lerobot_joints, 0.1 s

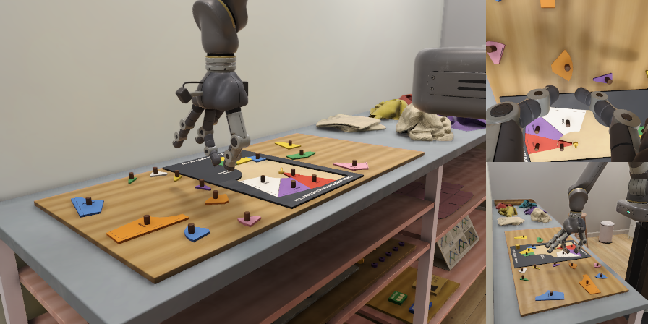R joints -38 39 -17 111 11 35 -3, 534 211 100, 4 0 -100, 100 5 4, 22, tips 0 -24 175, 30 125 157, 0 21 178, -30 124 157. Torso joints 808. Base. Camera -153 670 315, 77 -58 -26, -60 -80 -3
{"j1.pos": -38.1, "j2.pos": 39.5, "j3.pos": -16.6, "j4.pos": 110.7, "j5.pos": 10.7, "j6.pos": 34.9, "j7.pos": -3.4, "grip.pos": 14, "thumb_x.pos": 0.0, "thumb_y.pos": -23.6, "thumb_z.pos": 175.4, "index_x.pos": 30.3, "index_y.pos": 124.7, "index_z.pos": 156.7, "middle_x.pos": 0.0, "middle_y.pos": 21.4, "middle_z.pos": 178.1, "ring_x.pos": -30.3, "ring_y.pos": 124.4, "ring_z.pos": 157.0, "t1.pos": 807.8, "forward.pos": 0.0, "left.pos": 0.0, "turn_left.pos": 0.0}

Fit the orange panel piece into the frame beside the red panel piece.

{"j1.pos": -48.2, "j2.pos": 42.3, "j3.pos": -22.0, "j4.pos": 106.9, "j5.pos": 14.1, "j6.pos": 38.8, "j7.pos": 14.7, "grip.pos": 14, "thumb_x.pos": 0.0, "thumb_y.pos": -23.7, "thumb_z.pos": 175.4, "index_x.pos": 30.3, "index_y.pos": 124.2, "index_z.pos": 157.2, "middle_x.pos": 0.0, "middle_y.pos": 21.1, "middle_z.pos": 178.0, "ring_x.pos": -30.3, "ring_y.pos": 124.0, "ring_z.pos": 157.1, "t1.pos": 807.7, "forward.pos": 0.0, "left.pos": 0.0, "turn_left.pos": 0.0}
